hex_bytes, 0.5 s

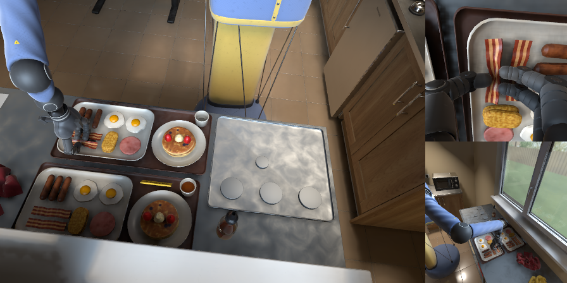R -435 907 512, -1 100 2, 10 -2 100, 10, tips 0 -18 159, 15 14 160, -15 15 161. Base. Camera 938, 6 86 51, 100 -7 0

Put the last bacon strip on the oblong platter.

805803827800800800D1F80077781180089B803800895802800800800
